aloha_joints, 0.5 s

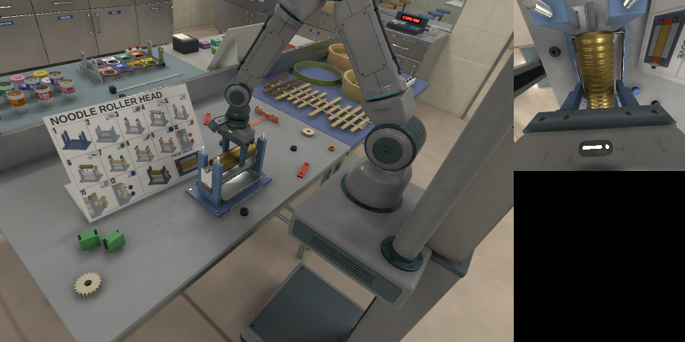R joints -3 33 15 123 -19 26 123, 458 109 121, 0 0 -100, 100 -2 0, 62. Torso joints 596. Base. Camera -50 713 717, 44 -64 -63, -76 -64 12
[-0.049, 0.577, 0.259, 2.153, -0.323, 0.452, 2.150, 0.56, 0.596, 0.000, 0.000, 0.000]

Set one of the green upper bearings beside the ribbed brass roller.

[0.000, 0.427, 0.332, 2.128, -0.218, 0.612, 2.085, 0.56, 0.596, 0.000, 0.000, 0.000]
